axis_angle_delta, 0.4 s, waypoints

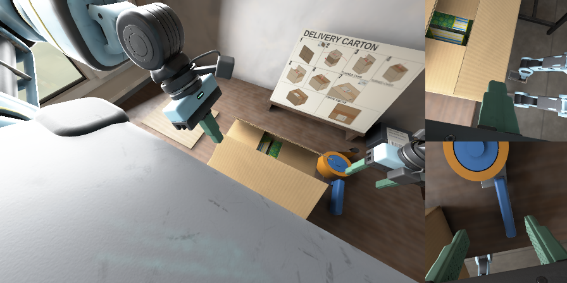R 494 -283 164, 0 0 -100, 0 -100 0, 70. L 310 122 305, 1 -53 -85, -100 -1 0, 0. Base. Head 31 57. Camera 146 36 574, 46 28 -84, 51 -86 0

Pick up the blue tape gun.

right position: 1.1 -1.6 -7.2; rotation: -0.48 -0.69 -0.54 0.3
left position: 0.0 0.0 0.0; gripper: 0.0
